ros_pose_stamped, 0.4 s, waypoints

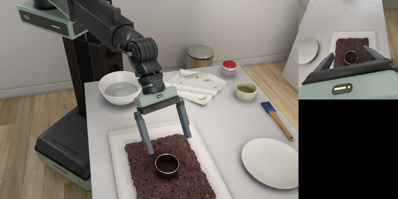R 431 861 1063, 30 52 -80, 87 -50 0, 110. Camera 885 1084 1633, -65 -41 -64, -53 85 0
pose: {position: {x: 0.4310, y: 0.8610, z: 1.0633}, orientation: {x: -0.821, y: -0.474, z: -0.275, w: 0.158}}
gripper: {position: 0.1100}

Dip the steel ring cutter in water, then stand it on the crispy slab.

finished: true
